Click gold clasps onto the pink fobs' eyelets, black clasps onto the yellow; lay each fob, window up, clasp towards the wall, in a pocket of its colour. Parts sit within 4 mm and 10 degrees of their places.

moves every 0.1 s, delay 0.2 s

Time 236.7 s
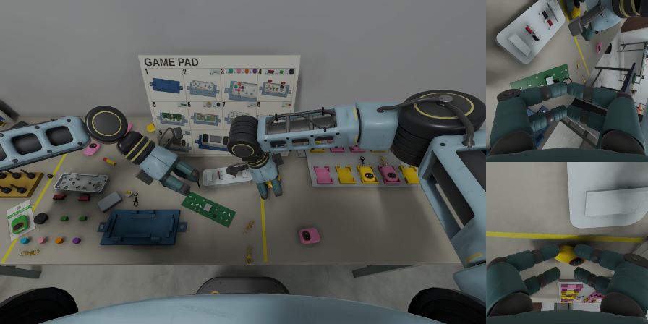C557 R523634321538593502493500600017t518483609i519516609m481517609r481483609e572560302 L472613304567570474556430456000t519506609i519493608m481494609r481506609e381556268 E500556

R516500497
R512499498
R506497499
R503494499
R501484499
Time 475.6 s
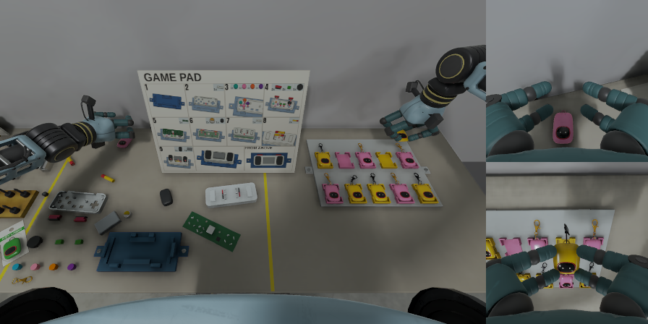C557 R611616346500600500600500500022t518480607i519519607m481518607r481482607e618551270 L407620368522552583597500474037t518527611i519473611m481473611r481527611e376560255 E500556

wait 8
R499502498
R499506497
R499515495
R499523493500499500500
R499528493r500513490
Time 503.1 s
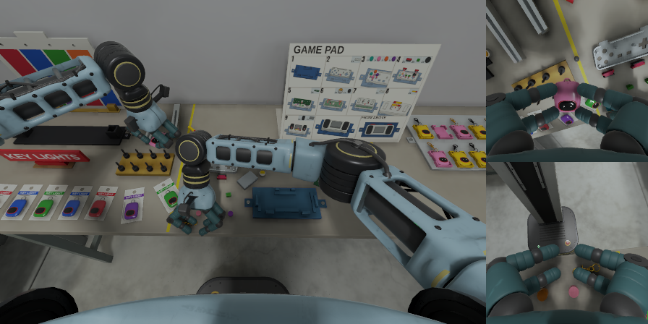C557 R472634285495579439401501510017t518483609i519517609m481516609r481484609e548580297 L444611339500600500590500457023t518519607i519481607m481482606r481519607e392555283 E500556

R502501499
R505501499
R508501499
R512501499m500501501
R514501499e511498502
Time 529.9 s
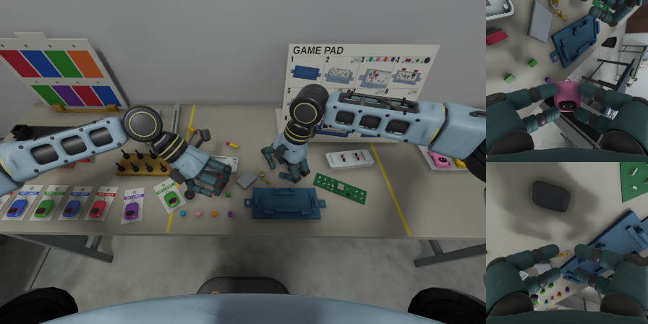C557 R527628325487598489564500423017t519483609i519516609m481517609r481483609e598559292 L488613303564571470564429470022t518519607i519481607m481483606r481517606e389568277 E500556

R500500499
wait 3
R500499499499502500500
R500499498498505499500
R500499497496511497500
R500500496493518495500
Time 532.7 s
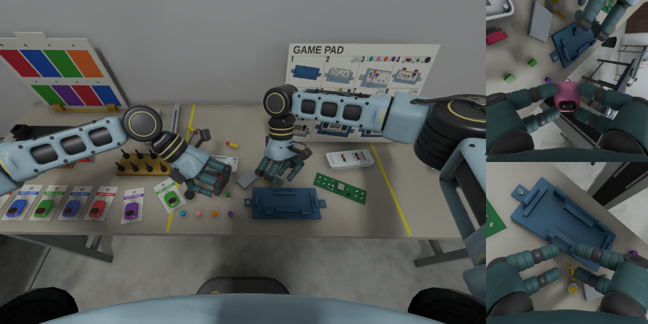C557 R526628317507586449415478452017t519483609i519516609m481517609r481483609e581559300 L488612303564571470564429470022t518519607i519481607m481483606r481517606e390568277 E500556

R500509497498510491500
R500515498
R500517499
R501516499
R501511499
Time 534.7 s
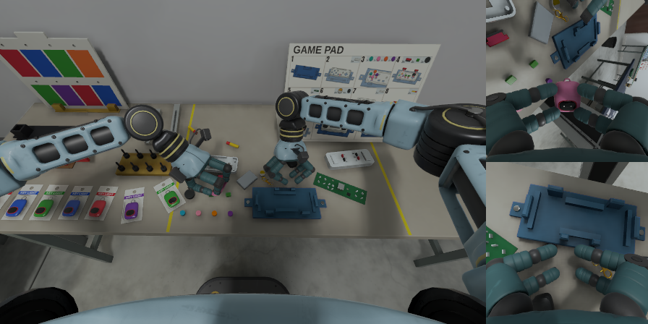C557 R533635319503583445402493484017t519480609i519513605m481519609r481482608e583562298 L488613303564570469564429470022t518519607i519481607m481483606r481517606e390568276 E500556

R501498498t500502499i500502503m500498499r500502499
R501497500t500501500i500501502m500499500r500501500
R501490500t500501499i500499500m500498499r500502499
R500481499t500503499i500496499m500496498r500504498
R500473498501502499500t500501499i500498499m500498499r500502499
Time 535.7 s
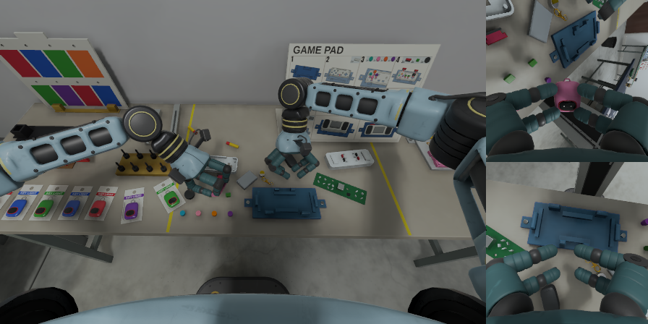C557 R532623319502586449400498491027t519477611i519521610m481522610r481479610e587555298 L488612303564571470564429470022t518519607i519481607m481483606r481517606e389568277 E500556

R491495499517532487500
R491498499518533489500
R490499499518534490500e507485496
R490499498518535492500
R490499498518535494500
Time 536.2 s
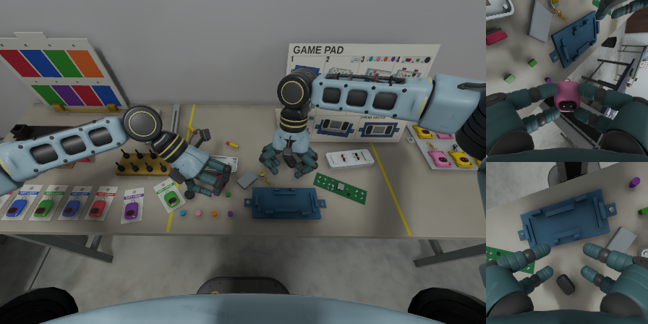C557 R528620320502596471407513535039t519472612i519527612m481527612r481473612e591548296 L488612303564571470564429470022t518519607i519481607m481483606r481517606e390568277 E500556

R490499498517535496500
R491499499515531498500
R493499499513525499500
R496500499509517500500
hold
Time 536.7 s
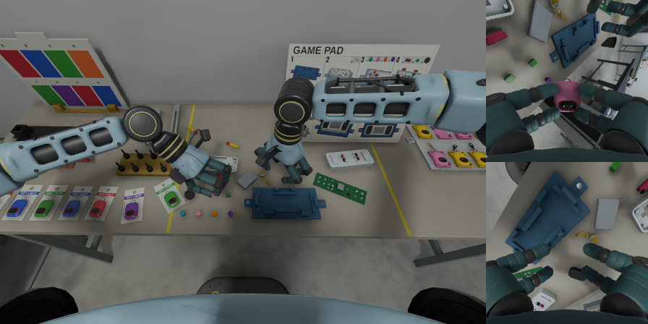C557 R524620320501600495437505577039t519472612i519528612m481527612r481472612e592545295 L488612303564571470564429470022t518519607i519481607m481483606r481517606e390568277 E500556

R500499499502504500500
R500499499
hold
hold
hold
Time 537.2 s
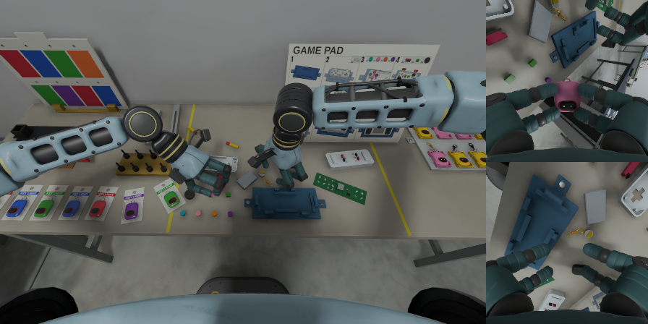C557 R523620320501600501446500584039t519472612i519528612m481527612r481472612e592544295 L488612303564571470564429470022t518519607i519481607m481483606r481517606e390568277 E500556

hold
hold
R501500498
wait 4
Rt500504504i500499505m500499505r500501505
Rt500518512i500496516m500496516r500504516
Rt500533515i500488525m500488525r500512525
Rt500545508i500489523m500489523r500511523
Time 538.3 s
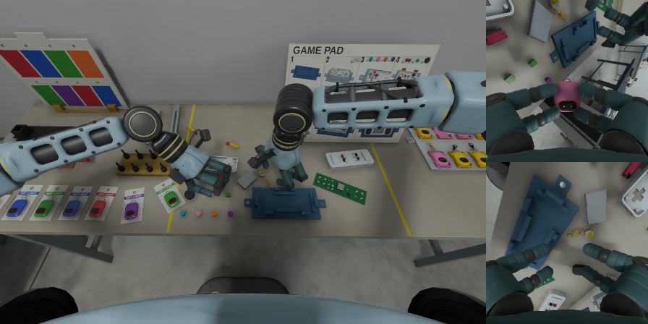C557 R523620320501600501446500584037t519474614i519527614m481527614r481472614e593544295 L488612303564571470564429470022t518519607i519481607m481483606r481517606e390568277 E500556

Rt500549493i500487514m500487514r500513514
Ri500489505m500489505r500511505
Ri500490500m500493501r500507501
Rt499510492i500489499m500498499r500504498
Rt494500498i500481493m500498493r500506492
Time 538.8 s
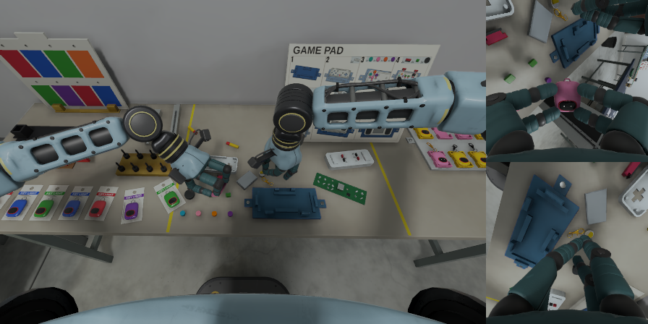C557 R523620320501600501446500584000t518519629i519529641m481515640r481484640e593544295 L488612303564571470564429470022t518519607i519481607m481483606r481517606e390568277 E500556

Rt490490501i500482480m500499480r500503481
Rt486485501i500485470m500500469r500498470
Rt490485502i500489469m500503474r500495474
Rt495491501i500495481
Rt496494500i500498489
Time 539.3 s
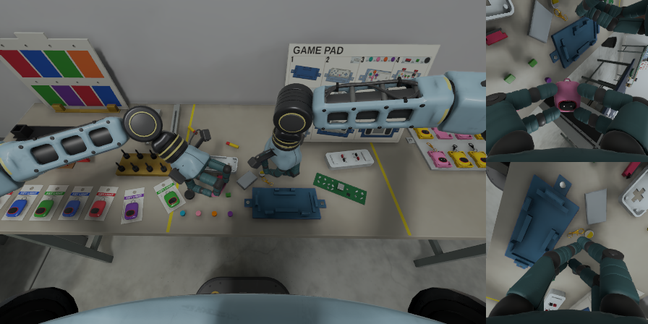C557 R523620320501600501446500584000t507509630i519517624m481509620r481492620e593544295 L488612303564571470564429470022t518519607i519481607m481483606r481517606e390568277 E500556

Rt497498500i500500495m500503497r500497497
Ri500500497m500501497r500499497
R500500499499500500500i500500498m500500497
R500501500498500500500
R499505500494500501500t499500500i500499499r500500499
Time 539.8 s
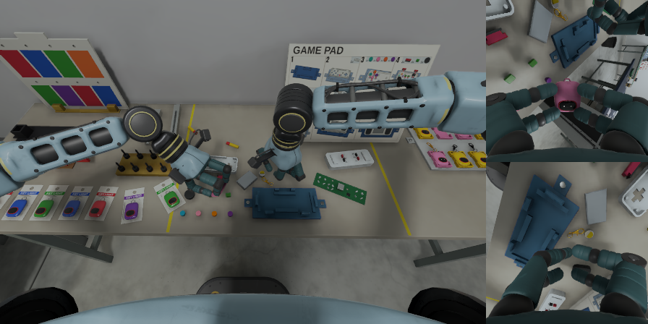C557 R523620320501600501446500584000t502501631i519514607m481513608r481487608e593544295 L488612303564571470564429470022t518519607i519481607m481483606r481517606e390568277 E500556

R499510501490500501500t499500501i500499499
R498513502487500501500i500499499
R498514503486500501500t499500501
R498512502488499501500
R499508501492499501500e491505504
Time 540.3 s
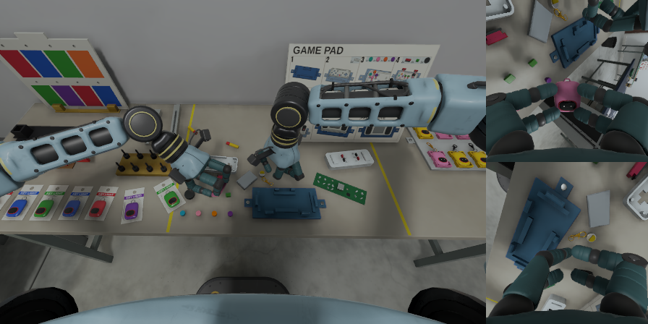C557 R523623320500600491446508584000t501501632i519513606m481513606r481487606e591547297 L488612303564571470564429470022t518519607i519481607m481483606r481517606e390568277 E500556

Re496502502
R500501499499500500500
R501500499
hold
hold
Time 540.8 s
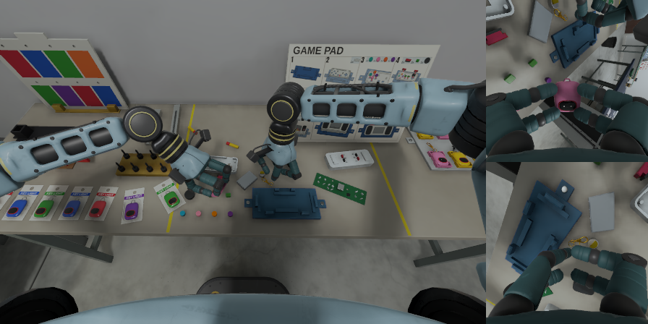C557 R522626321499598479445517582000t501501632i519513606m481513606r481487606e588550298 L488613303564571470564429470022t518519607i519481607m481483606r481517606e390568277 E500556

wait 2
R500501499
R500503499
R499507499
R499512499
R499515499
R499516499
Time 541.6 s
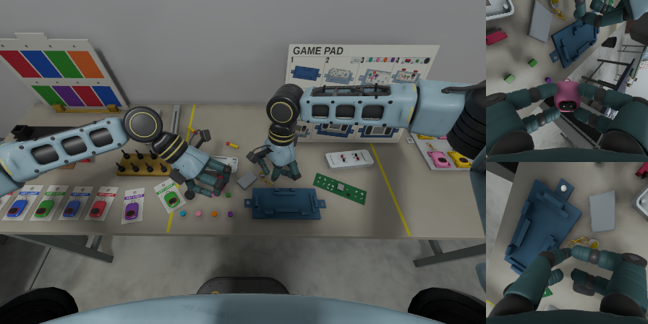C557 R522628321500598479446517582000t501501632i519513606m481513606r481487606e587551298 L488613303564571470564429470022t518519607i519481607m481483606r481517606e390568277 E500556

R499512500
R499508499
hold
R500501499t500499500
hold
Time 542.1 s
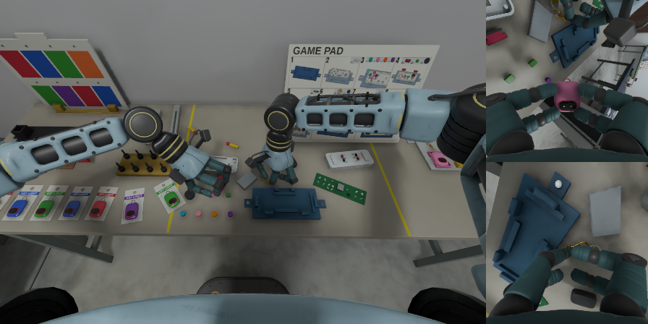C557 R522633321500598479446518582000t501501632i519513606m481513606r481487606e586554299 L488613303564571470564429470022t518519607i519481607m481483606r481517606e390568277 E500556

hold
R501501500t500499500
R502501501500499501500
R505501505500495501500
R508501509501491502500
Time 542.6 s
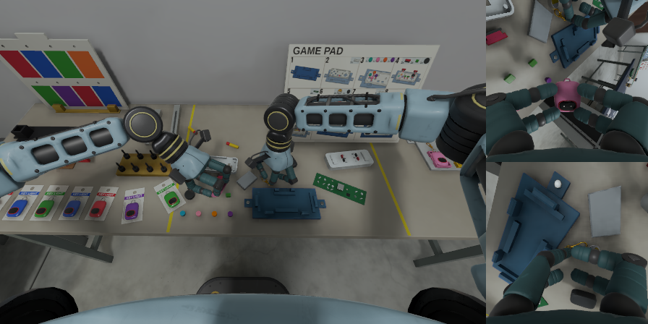C557 R522633321500598479445517582000t501500632i519513606m481513606r481487606e586554299 L488613303564571470564429470022t518519607i519481607m481483606r481517606e390568277 E500556

R509501512501484503500
R509501514502477505500e500500500
R506501514503471506500e498500501
R504501515503468506500t500501500e497500501
R501501515504466506500e495502502
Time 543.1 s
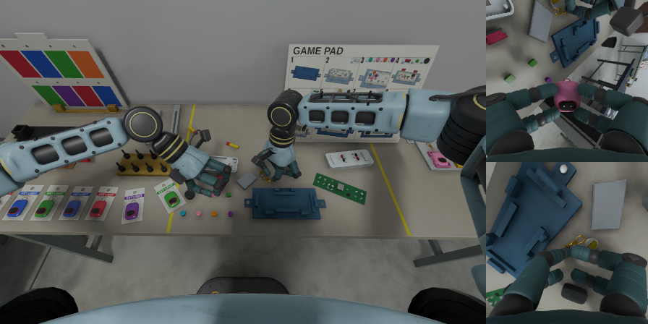C556 R524633325500598480432515572000t501500632i519513606m481513606r481487606e586554299 L488613303564571470564429470022t518519607i519481607m481483606r481517606e390568277 E500556

R499501516504465506500e493503503
R497501516504465506500e492502503
R496501517504466505500
R494501518504467505500
R493501520504469504500
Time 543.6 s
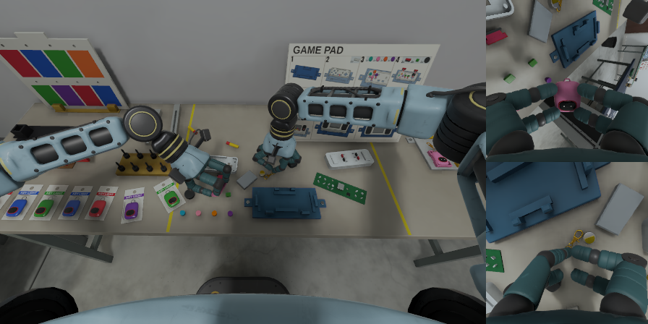C556 R524633332500599484405505532000t501501632i519513606m481513606r481487606e584554300 L488612303564571470564429470022t518519607i519481607m481483606r481517606e390568278 E500556

R492501521504472503500t500499500
R491501521503475503500
R491501520503479502500
R491501518503482502500t499498500
R493501514502487502500t499497501
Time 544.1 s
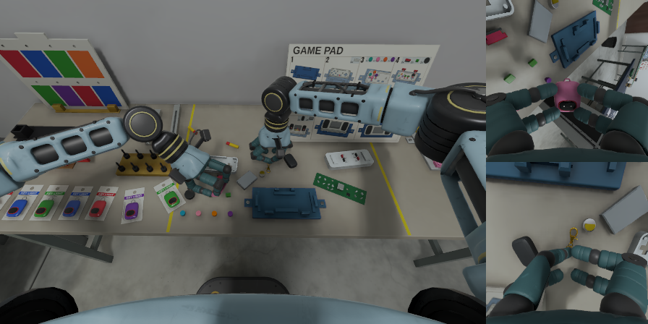C556 R521633340500599488401499488000t502502632i519513606m481513606r481487606e579556301 L488613303564571470564429470022t518519607i519481607m481483606r481517606e390568277 E500556

R496501509502491501500
R498501505
R499500502
R500494500t499497501
R501487500
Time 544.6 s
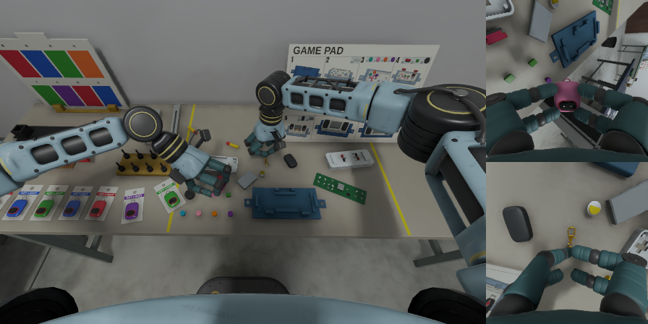C556 R518633346500600491405497470000t501501632i519513606m481513606r481487606e574557303 L488613303564571470564429470022t518519607i519481607m481483606r481517606e390568277 E500556

R501477499t500499500
R500472498t500501499e503484500
R501474499
R501481499t500501500
hold
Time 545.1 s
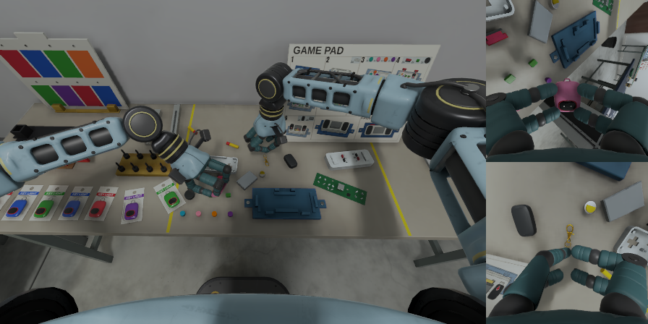C557 R518627346500600491405497470000t501499633i519513606m481513606r481487606e575554302 L488613303564571470564429470022t518519607i519481607m481483606r481517606e390568277 E500556

hold
R500498499
hold
hold
hold
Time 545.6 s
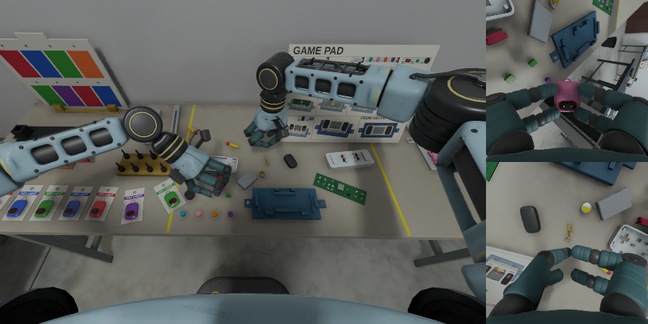C557 R518622346500600491405497470000t501500633i519513606m481513606r481487606e575551302 L488613303564571470564429470022t518519607i519481607m481483606r481517606e390568277 E500556

hold
Rt501497501i500502503m500502503r500498503
Rt505481505i500512515m500512515r500488515
Rt510459505i500532525m500532525r500468525
Rt514446500i500544523m500544523r500456523
Rt510455495i500539513m500539513r500461513
Rt506470492
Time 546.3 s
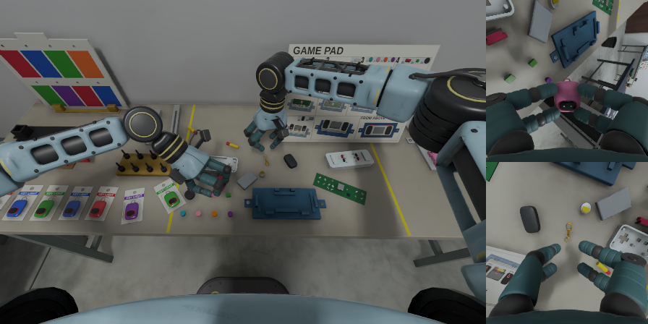C557 R518622346500600491405497470057t510464638i519538629m481538629r481462629e575551302 L488613303564571470564429470022t518519607i519481607m481483606r481517606e390568277 E500556

Rt504486495i500515499m500515499r500485499
hold
Ri500504499m500504499
Rt501512500i500489499m500489499r500511499
R501499498r500512500
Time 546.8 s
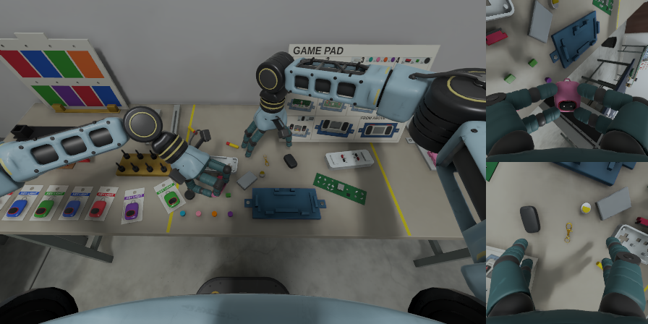C557 R518622346500600491405497470112t518435631i519566632m481566632r481435631e575551302 L488613303564571470564429470022t518519607i519481607m481483606r481517606e390568277 E500556

R500499495500501500500t501511499i500489499m500489499
R500499492500504500500t500510499i500489499m500490499r500510499
R499500488500512499500t500511496i500488498m500488498r500511499
R498500486499524498500t500513490i500488493m500488493r500511497
R498500486499536497500t500517484i500485487m500486487r500512489
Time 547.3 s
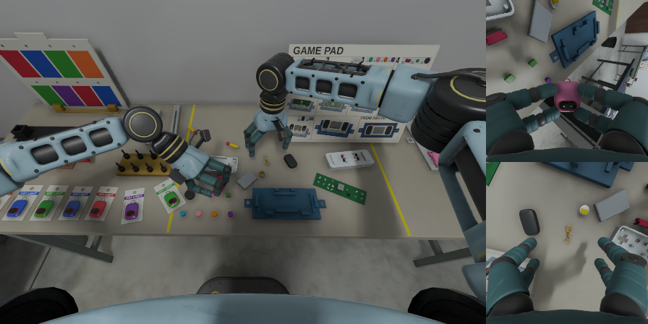C557 R518622344500600491403498475079t518453630i519549631m481549631r481450631e577551302 L488613303564571470564429470022t518519607i519481607m481483606r481517606e390568277 E500556

R498499487499544496500t500515484i500484483m500483483r500517482e503496499 Le501501501
R499499488499548496500t500511488i500486486m500486486r500515484e503495499
R499499491498549496500t500509492i500490489m500490489r500511487e500495500
R500500495498550495500t500509496i500492493m500492493r500509492
R500500498498550495500t500510498i500492496m500492496r500508495
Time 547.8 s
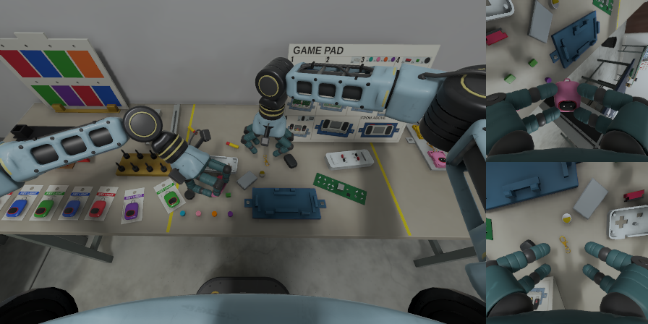C557 R517622340500600490404502529040t518473611i519529614m481529614r481470615e578550301 L488612303564571470564429470022t518519607i519481607m481483606r481517606e390568277 E500556

R500500498498550495500t500505500i500491499m500491499r500509498
R501500499498550495500t500504500i500495499m500494499r500508499
R501499499498550494500i500496500m500495500e498497500
R501499499498551494500i500498499m500498499r500502499
R500499499499550494500i500499500m500499500
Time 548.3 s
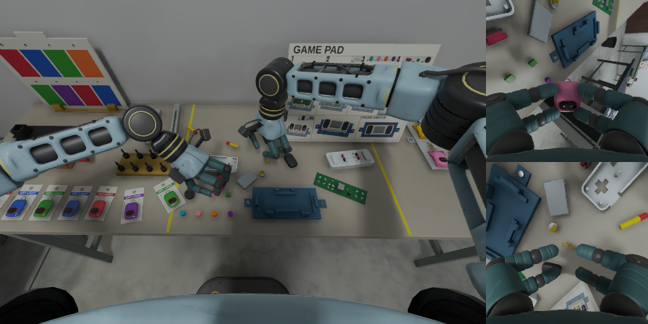C557 R517622339499599488449510586019t518483609i519519609m481519609r481482609e578549301 L488612303564571470564429470022t518519607i519481607m481483606r481517606e390568277 E500556

R500500499499550494500i500499500m500499500r500501500e497497501
R500499499498550494500
R501499499498550494500
R501499499498550493500e496497501
R501500499498550493500
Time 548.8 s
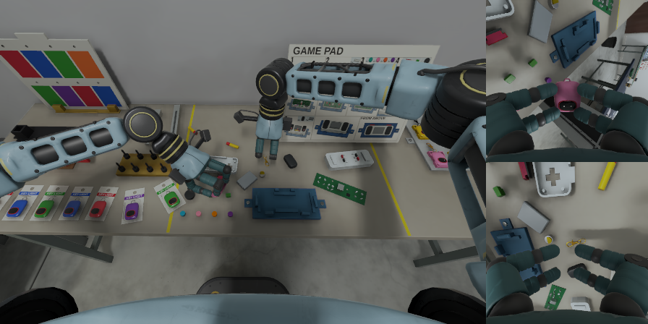C557 R517622339498599486522514597017t518484609i519517609m481517609r481483609e577548302 L488613303564571470564429470022t518519607i519481607m481483606r481517606e390568277 E500556

R501500499498550493500
R500501499498550493500e495495501
R501503499498550492500
R500505499498550492500
R500508499498549492500
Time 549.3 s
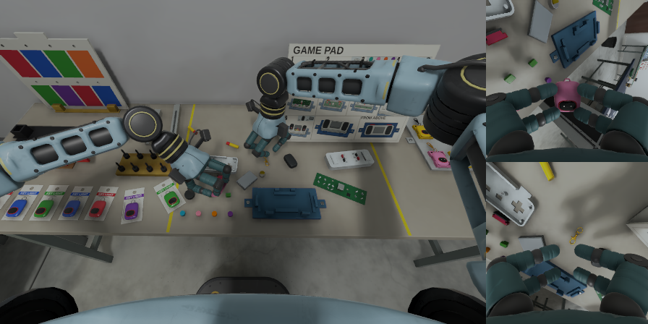C557 R517622339498599485583511555017t518484609i519517609m481516609r481484609e576546302 L488612303564571470564429470022t518519607i519481607m481483606r481517606e390568277 E500556

R500510499498546493500
R501511499498537494500
R501511499499525496500e495501501
R501509499500514498500e496501501
R500505499500507499500
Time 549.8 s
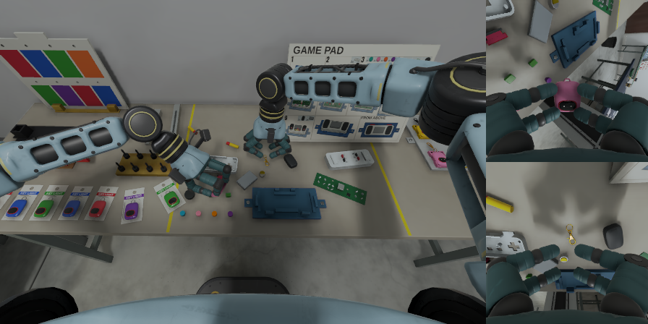C557 R517626339498598483600501493017t518484609i519517609m481516609r481484609e575546302 L488612303564571470564429470022t518519607i519481607m481483606r481517606e390568277 E500556

hold
hold
R501500499
hold
hold
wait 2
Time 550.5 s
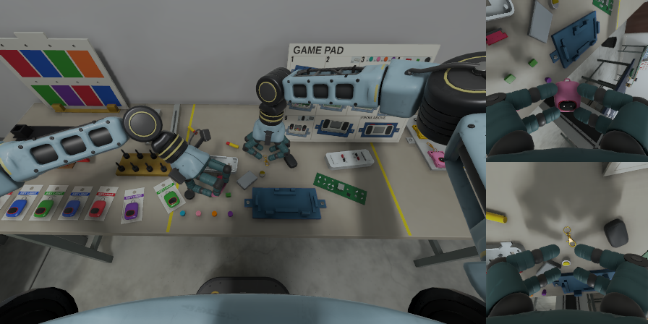C557 R517628339497598483599500484017t518484609i519517609m481516609r481484609e574546302 L488612303564571470564429470022t518519607i519481607m481483606r481517606e390568277 E500556

hold
R501502499500499500500
R501505499500498500500
R501512499
R501519499500498500500
R501522499
R501522499
R501516499
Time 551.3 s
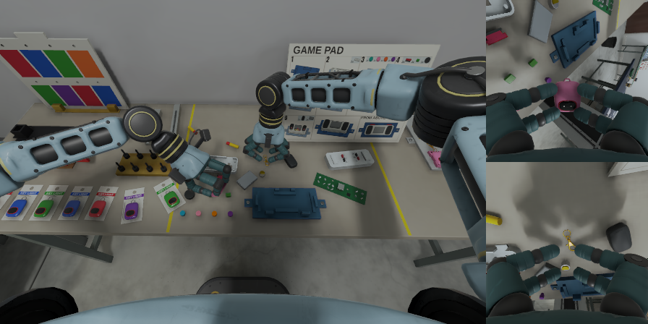C557 R517632339498598482599500486017t518484609i519517609m481516609r481484609e573549303 L488612303564571470564429470022t518519607i519481607m481483606r481517606e390568277 E500556

R500509499
hold
R501502499t500499501
Ri500500501
Rt500504501i500496501m500495500r500505500
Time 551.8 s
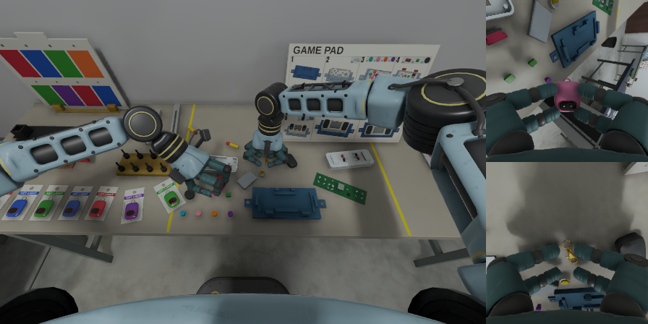C557 R517638339498598483599500487016t518484608i519516608m481516609r481484609e572552303 L488612303564571470564429470022t518519607i519481607m481483606r481517606e390568277 E500556

hold
Rt500504501i500496501m500495500r500505500
Rt500504501i500496501m500495500r500505500
Rt500504501i500496501m500495500r500505500
Rt500504501i500496501m500495500r500505500
Rt500504501i500496501m500495500r500505500
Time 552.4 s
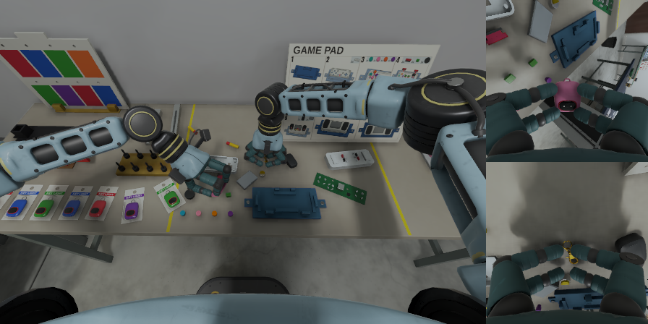C557 R517638339498599483599500487006t518489608i519512608m481511609r481489609e572552303 L488612303564571470564429470022t518519607i519481607m481483606r481517606e390568277 E500556

Rt500504501i500496501
Rt501500500i500500501m500499499r500501499
Rt500502498i500497498m500496497r500504497
Ri500496498
hold
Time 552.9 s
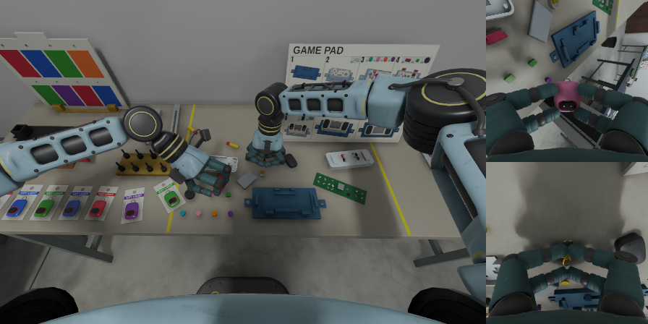C556 R517638339498599483599500487000t518494609i519508609m481507610r481493610e572552303 L488612303564571470564429470022t518519607i519481607m481483606r481517606e390568277 E500556

hold
R501500499500500500500i500497499
hold
hold
hold
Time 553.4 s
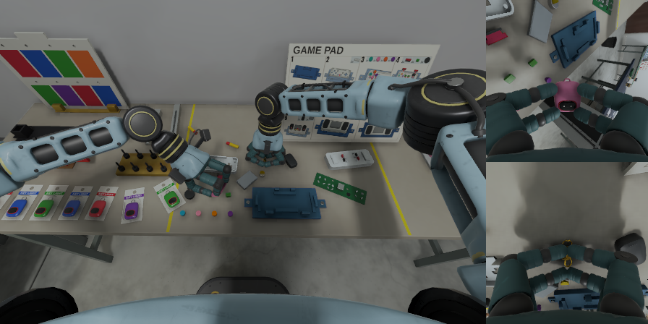C557 R517638339498599483599500487000t518494608i519507608m481506609r481494609e572552303 L488612303564571470564429470022t518519607i519481607m481483606r481517606e390568277 E500556

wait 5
Rm500497498r500503498
Rt500499500i500500499m500501499r500499499
Rt500495501i500504501m500506500r500494500
Rt500493501i500506501m500509500r500491500
R500499499t500493501i500506501m500507500
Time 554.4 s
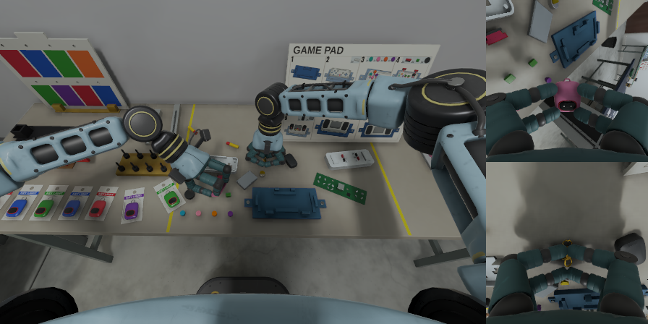C557 R517638339498599483599500487000t518494608i519507608m481506609r481494609e572552303 L488612303564571470564429470022t518519607i519481607m481483606r481517606e390568277 E500556

Rt500494501i500506501r500496500
Rt500495501i500505501
R501500499i500504501
hold
R501500498m500499500
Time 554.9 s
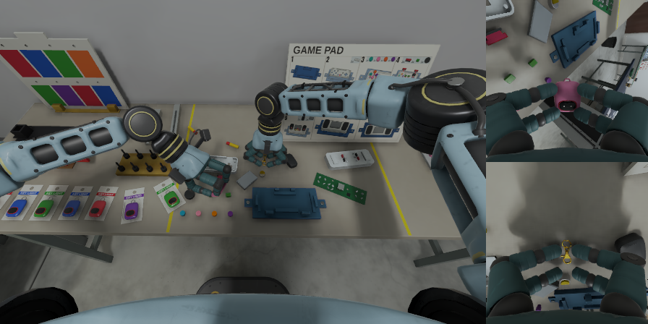C557 R517638339498599483599500487012t518486609i519514608m481514609r481486609e572552303 L488612303564571470564429470022t518519607i519481607m481483606r481517606e390568277 E500556

R500500498500502500500t501501499i500498499m500498498r500503498
R499500498500508500500t501502499i500496499m500497498
R498500499500513500500r500503498
R498500499500513500500t500502499
R498500500500511500500t500500501i500501501m500502502r500498502
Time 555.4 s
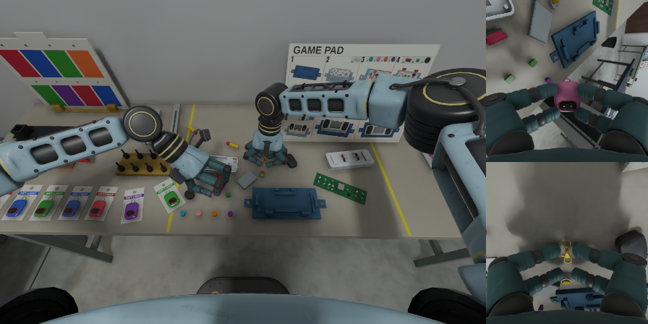C557 R517638339497599483598500482012t519485608i519513608m481513608r481488608e572552303 L488612303564571470564429470022t518519607i519481607m481483606r481517606e390568277 E500556

R499501500m500502502
hold
hold
Rt499499502i500502501
Rt499504502i500496501m500495500r500505500
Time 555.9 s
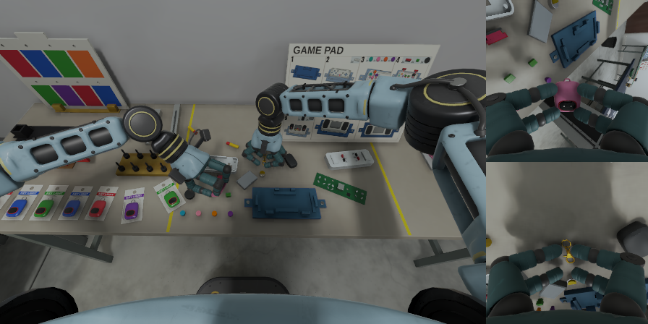C557 R516638339495599484595500470010t519487608i519513608m481514609r481486609e572552303 L488612303564571470564429470022t518519607i519481607m481483606r481517606e390568277 E500556

Rt500504501
Rt500505500m500495500r500505500
Rt501505500i500496501m500495500r500505500
Rt500505501i500496501m500495500r500505500
Rt500500501i500500501m500499500r500501500
R501502498t500500499i500499498m500499498r500502498
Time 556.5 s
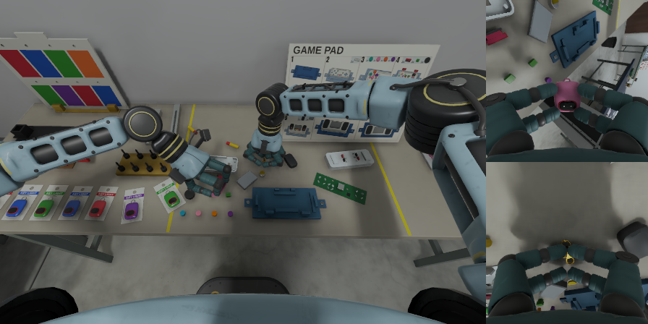C557 R516638339495599484595500470000t519494609i519508609m481507609r481493609e572552303 L488612303564571470564429470022t518519607i519481607m481483606r481517606e390568277 E500556

Ri500498497m500498497r500502497
Rt500502499i500496498m500496497r500504497
hold
Rm500497499
hold
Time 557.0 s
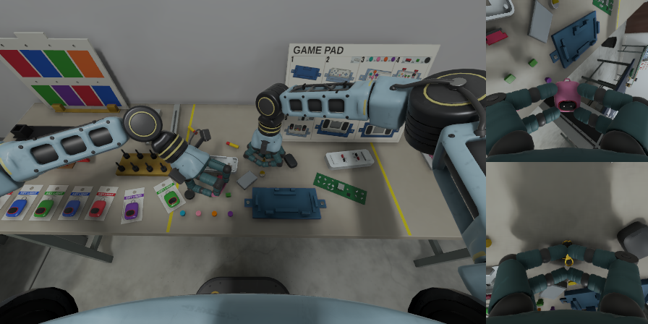C557 R516638339495599484595500470000t519493608i519508608m481506608r481494608e572552303 L488612303564571470564429470022t518519607i519481607m481483606r481517606e390568277 E500556

Li500517486m500515489r500485488
hold
hold
hold
hold
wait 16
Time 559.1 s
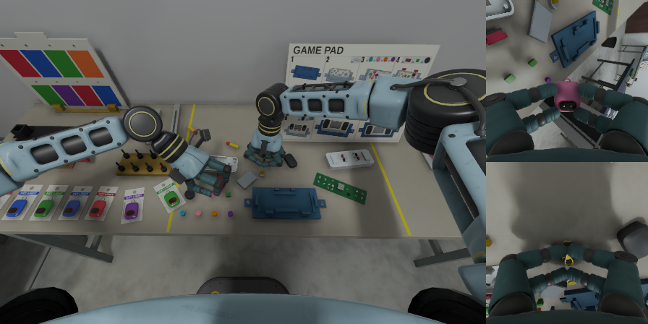C557 R516638339495599484595500470000t519494608i519508608m481506609r481494608e572552303 L488612303564571470564429470022t518519607i519481607m481483606r481517606e390568277 E500556

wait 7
R501500499500500500500
hold
hold
hold
R501499499
hold
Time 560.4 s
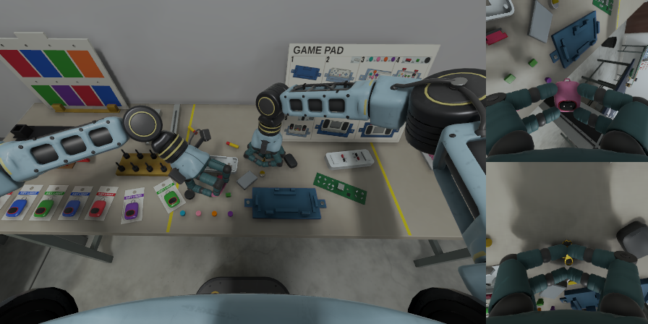C557 R516638339495599484595500470000t519493608i519507609m481506609r481494608e573552303 L488612303564571470564429470022t518519607i519481607m481483606r481517606e390568277 E500556

hold
R500500499
Rt500501499i500498499m500498499r500502499
Ri500499500m500500499r500500499
Rt500499500i500501500m500502500r500498500 Lt500488491m500513490r500494498
